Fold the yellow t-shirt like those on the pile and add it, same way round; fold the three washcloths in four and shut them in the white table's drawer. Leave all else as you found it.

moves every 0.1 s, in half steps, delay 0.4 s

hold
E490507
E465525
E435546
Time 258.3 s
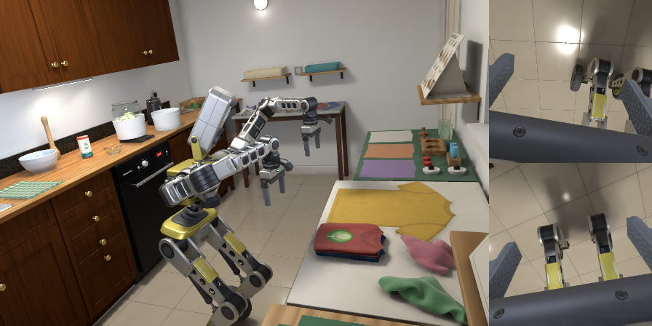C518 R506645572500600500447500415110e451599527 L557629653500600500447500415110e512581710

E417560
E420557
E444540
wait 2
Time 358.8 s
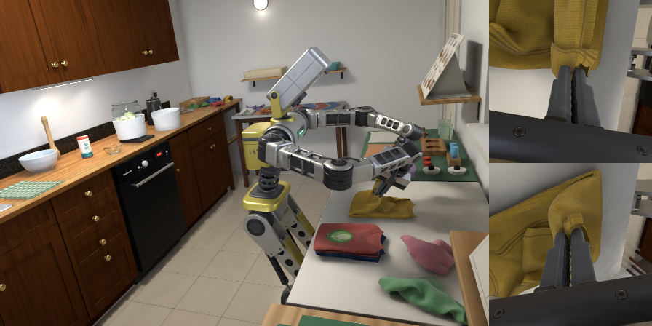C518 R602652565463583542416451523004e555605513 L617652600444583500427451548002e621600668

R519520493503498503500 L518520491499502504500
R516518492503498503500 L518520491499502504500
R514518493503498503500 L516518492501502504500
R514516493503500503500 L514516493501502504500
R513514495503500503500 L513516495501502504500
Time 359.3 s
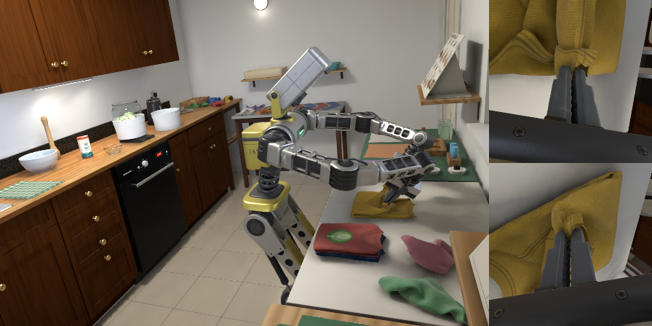C518 R608659563459580544418446519004e560609519 L623658597440580502431447549002e619605657

R513514495501498504500 L513516495501500504500
R511514496 L511514496
R506508498501498502500 L506508498501502502500
hold
hold
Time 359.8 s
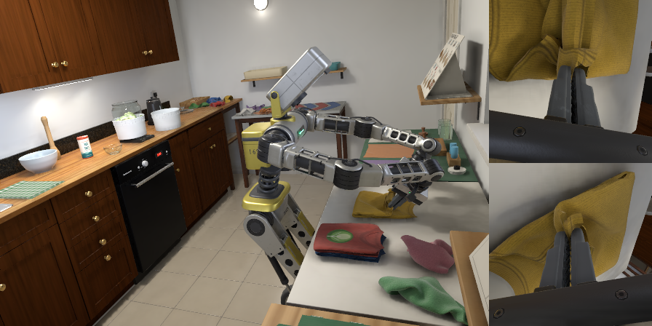C518 R612663561456577547419443517004e565611525 L627663595436577503434443549002e615608647

hold
hold
R507502495498504494500 L507502495496498495500
R516504492496506489500 L516506490494496489500
R518504491495506487500 L517506489493494486500
R516504492495504485500 L516506492493494486500
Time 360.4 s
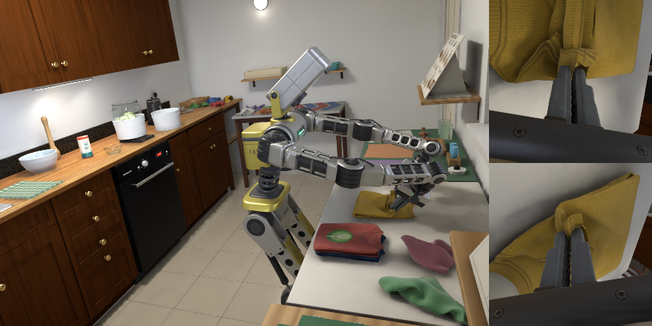C518 R613665560455576546420442516004e567611528 L628665594435576504435442550002e612609640

R512504493495506485500 L513504495493494486500
R511504494495506485510 L511502494493496488511
R507502495496506489509 L507500495494496489500
R506500498497504492507 L503500497495498493508e508490521
R504498499498502494500 L504500499496498495500
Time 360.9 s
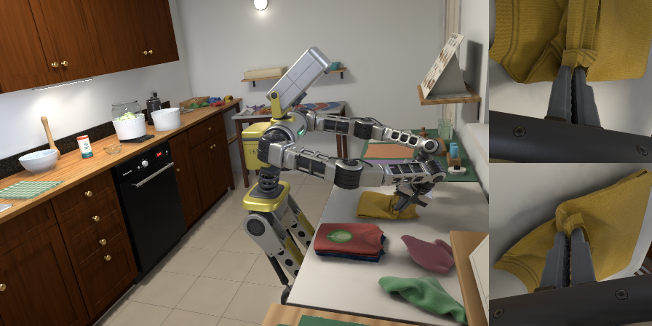C518 R616666559464582545415451521004e565611525 L632666592443582497428451550002e614608646

R504498499498502494500 L504498499498498494500
R506490498497504491500 L506490498497496491500
R506478500495504485500 L506478498493494486500
R506464500492506484500 L505464496492494484500
R508458499492506484500 L504458494492494484500
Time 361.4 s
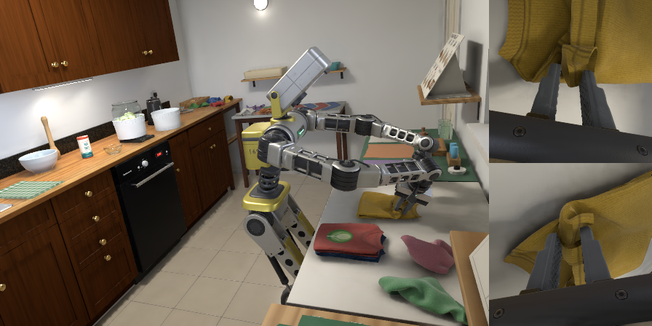C518 R618666558474586543412460526021e562610521 L634666591450586491423460550021e617606652

R509464501494506483500 L504466492494494483500
R504478505492506484500 L501476496494494483500
R495490510492506484500 L492490496494494483500
R488498515492506484500 L482496498492494484500
R478500521495506485500 L468500501493494486500e501486544
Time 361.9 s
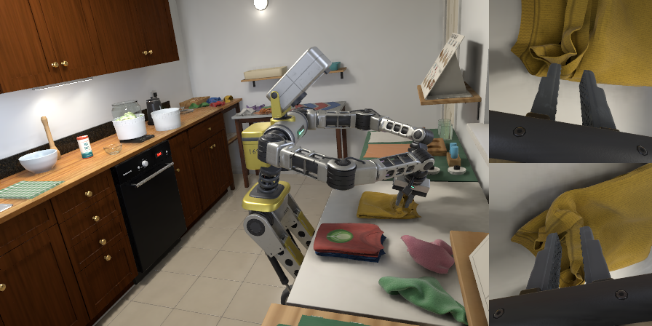C518 R620659557487591539409473532021e558606516 L635659590462591484416474548021e620601661

R469500526495506485492 L459500504493496486492
R464500530495504485500 L451500505493496486500
R463500533495504487500 L451500505493496488500
R476500522497502492500 L469500503
L490500502499498498500
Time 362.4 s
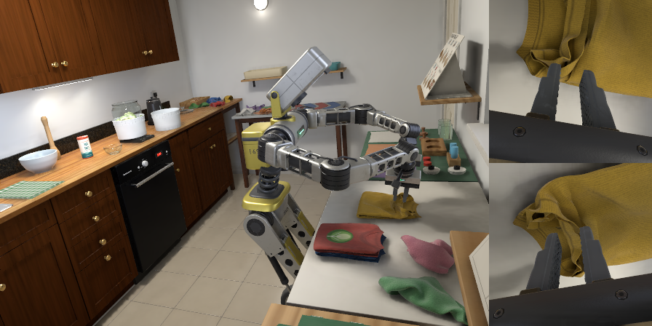C518 R618656561503595532408490539021e551604510 L631656590478595476411490544021e621598671

hold
hold
L500500500
hold
hold
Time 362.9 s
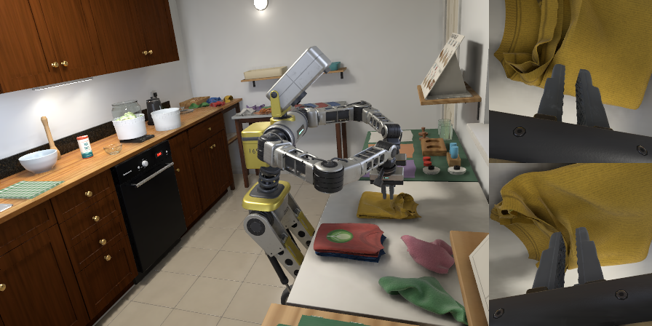C518 R611656567514595529409500542013e546604507 L622656591487595471409500541013e621596678

R501516497 L502516499
R501530496498500501500 L502530499
R502534495498498501500 L504536499
R507530495 L506530498502498499500
R509526495 L506526500
R510522492 L510520498
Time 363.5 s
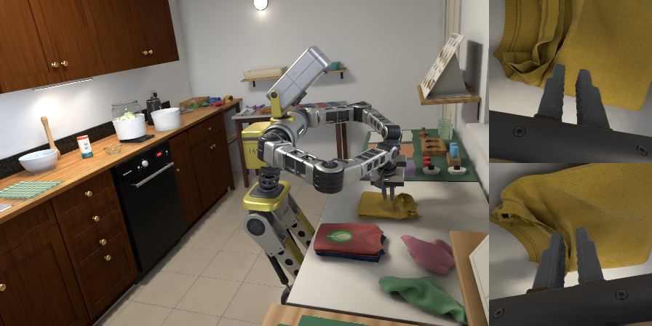C518 R611658566513595529409500542013e546604507 L622658591487595471409500541013e621597678

R514516491 L514518497
R517514489 L519516493e500502489
R523512487 L524512491
R525510487 L528508490500500500500
R526508489 L526508490
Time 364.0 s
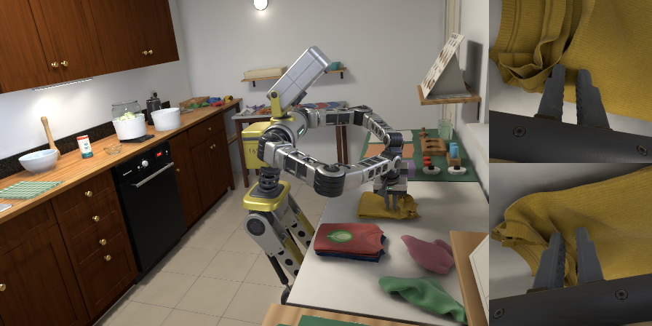C518 R613666565512595528409500541013e547608508 L624666590488595472408500540013e621601676

R526508489 L529508492
R529508485 L530508489
R529508487 L530508489
R527506488 L528508490
R526504489 L526506490
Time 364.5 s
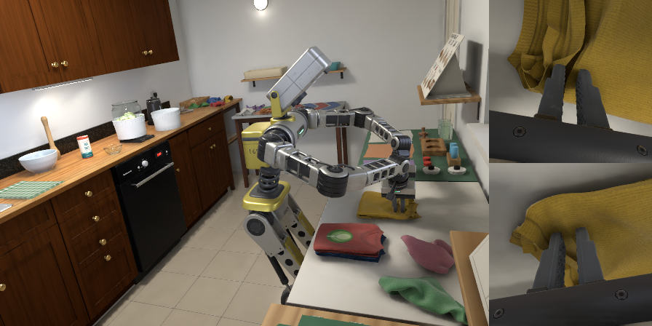C518 R619669561512595528409500541013e550609510 L631669588487595472408500540013e621602672

R522504490 L523504492
R517504494 L517504494
R511504496 L511504496
R505500496498500501500 L506500498
R501490496496498501500 L503490503504500499500
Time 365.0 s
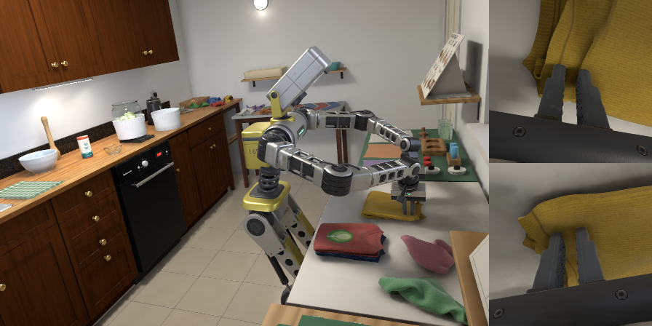C518 R627670558512595528409500541013e554610513 L639670585487595472408500540013e620604667

R495478493494500502500 L503480508506500498500
R490466491494500502500 L500466513506500498500
R487452488494500502500 L500452517506500498500e505464513
R484440487494500502500e492460484 L497440520506500498500e502458516
R483438487494500502500 L497438522506500498500e503460520
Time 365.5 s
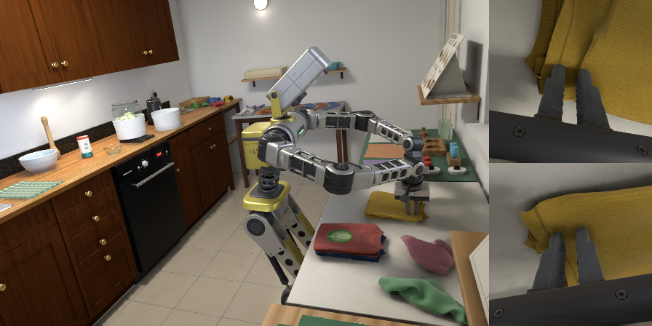C518 R629669557511596527408500540013e556610515 L641669585488596474408499540013e620604665

R488460491 L499460515
hold
R500500500 L499500498
R500500500
hold
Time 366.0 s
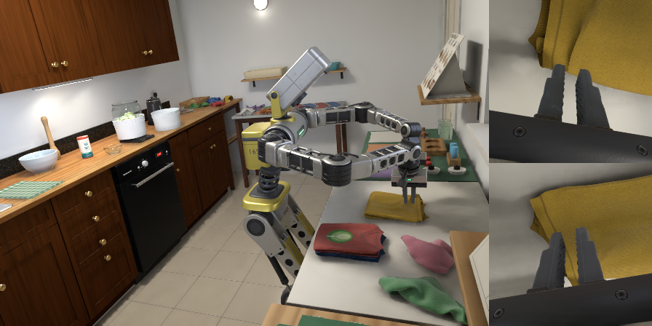C518 R625656554510597522409501540013e554601512 L641657589490597478408500540013e621595669

hold
R499500503498492501500 L502498512
R496498506498486501515 L503494525
R495496510497484499500 L502492529499502498500
R495496510496482499522 L502494529502502499511
R496498508496482501500 L502494529
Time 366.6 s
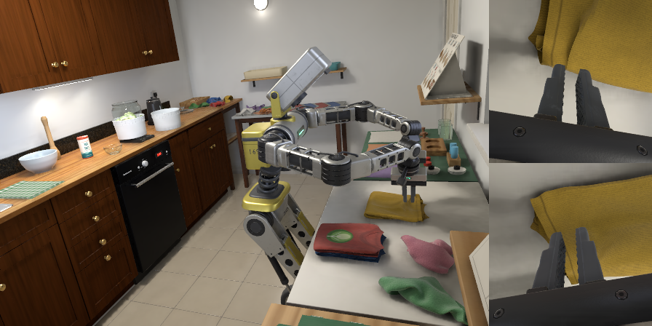C518 R624655553510597522409500540013e553601511 L640655590490597478408499540013e621595669

R496500508496482501509 L502492529500502500500
R495500508496480499500 L502492529
R495498510496478499511 L500492530502502499510
R495498510496478501500 L501494532
R495498510496478501511 L500494534
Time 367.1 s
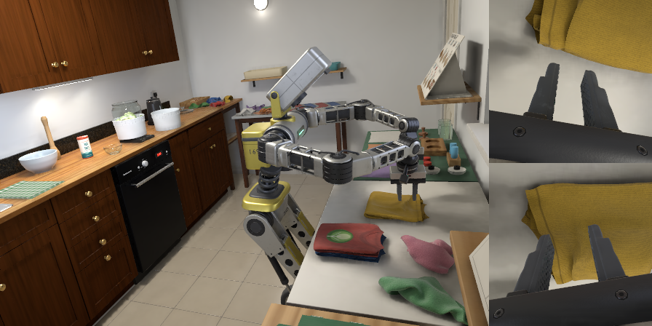C518 R623654555506598520403501526037e555600513 L641653597490597479409499541024e621594676

R496500512494478500500 L500494534500502500500
R497500514494476500512 L500494534502502499511
R497498514494474500500 L498494535502502499500e493490532
R496498512496474499510 L498496535502502499505e493490528
R495500517496472499500 L495498534502502499500e492496531
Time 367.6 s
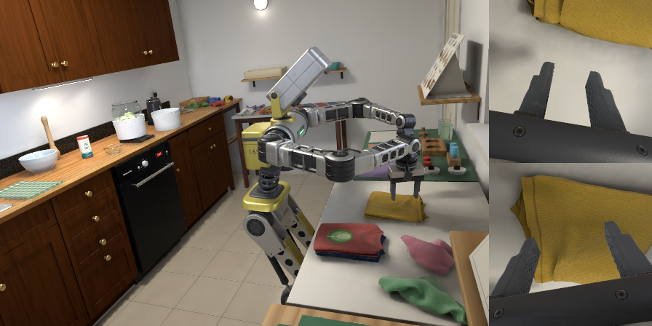C518 R622654558502599517400501506068e557599514 L641652606490597480409500542034e620593684

R495502517494470500500 L493500534502504499500e491498533
R498500518496470499500 L493498534
R497506520497468499500 L492502537502504499500
R497506520497466497500 L488502538
R496506525497466497500 L487500539500504500500
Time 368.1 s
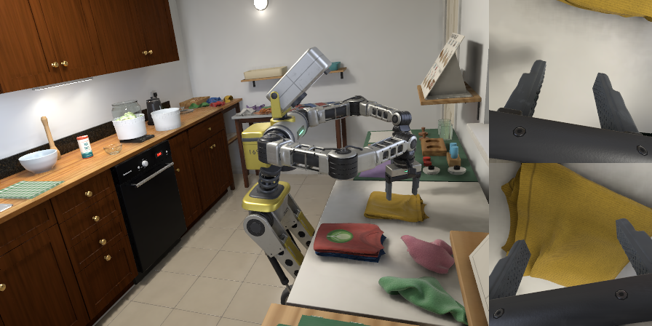C518 R621654562499599512402501481090e560599517 L641650615491598481410500544050e619592692

R499506526497466497500 L487498539502504499500
R499510526497468497500 L487500539
R498512524497468497500 L486500537502502499500
R497512522497468497500 L485500535502504499500
R499512522497468497500 L487500528
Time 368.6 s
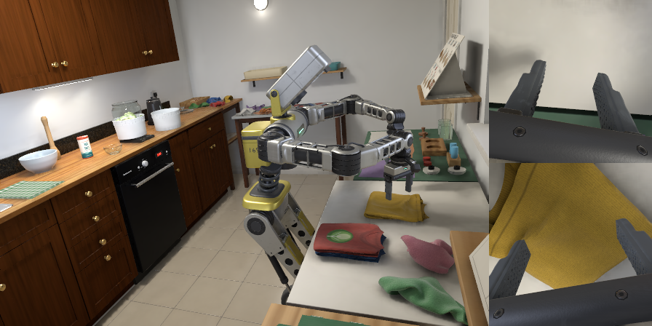C518 R620655567497600507412501452090e563598521 L638650625491598482412501547050e616591702

R501512519497468499500 L489500523501504502500
R499512515497468499500 L492500520501504502500
R498514511497470497500 L493500515502504499500
R498514507497474497500 L495500508
R499512504497478499500 L498500505
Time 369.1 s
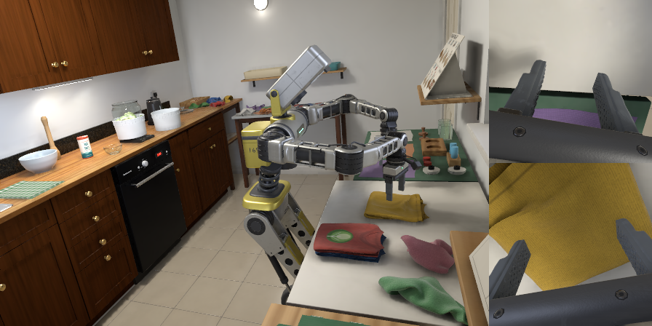C518 R620658574499600503431501427090e566599525 L635650635492598484413501550050e611591710

R499512504499486498500
R499514504500494500500
R498514501500496500500
R500514500500496500500
R500514500
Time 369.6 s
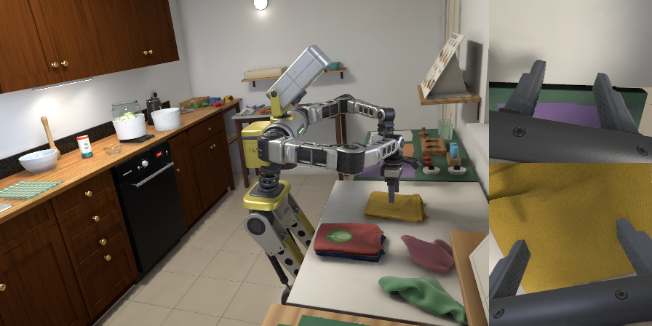C518 R620661577500600500453500412090e568600527 L633650638491598485414500552050e610591713

R499514503500498500500
R499516503500496500500
R500516500500496500500
R500514500
R500512500500498500500
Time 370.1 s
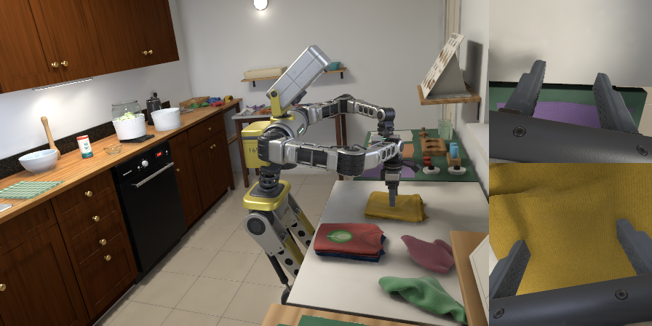C518 R620665577500600500457500410090e568601527 L633650638491598485414500552050e610591713

R500508500
hold
hold
hold
hold
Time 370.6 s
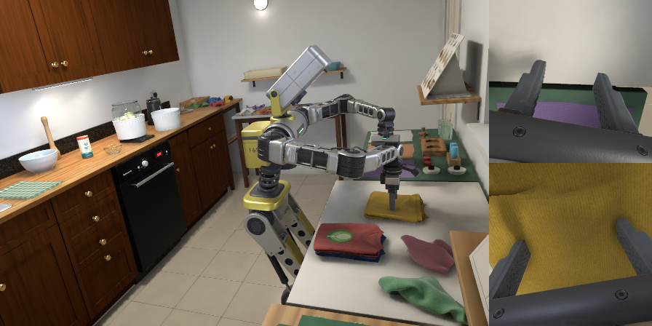C518 R619669578500600500459500409090e568603528 L633650638491598485414500552050e610591713

R500502500
R500504500
R500506500
R500508500
R500508500
R500506500
R500506500
R500506500499498498500
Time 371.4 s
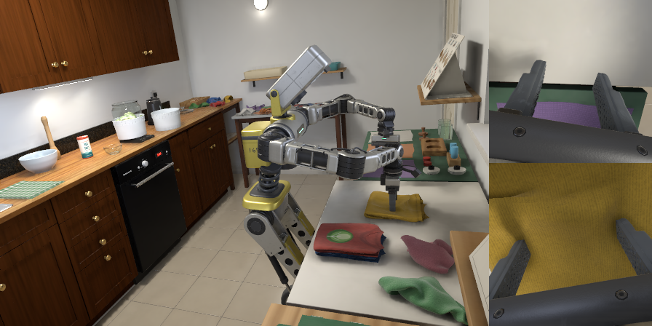C518 R619670578500600500460500409090e568604528 L633650638491598485414500552050e610591713

R500508500
hold
R500504500
R500504500
hold
